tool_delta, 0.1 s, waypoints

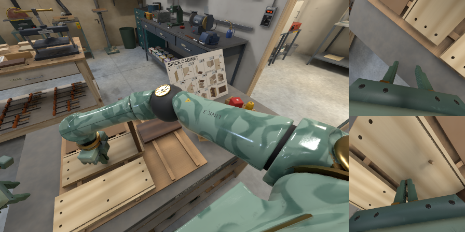R -284 512 259, 2 100 0, 3 0 100, 6. L -504 477 134, -17 93 33, 78 33 -53, 45. Base. Head -30 45. Camera 1429, 0 71 71, 100 0 0

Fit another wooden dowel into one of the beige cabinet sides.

R501501501500501500494 L500499500501500500500 B500500500 E501500
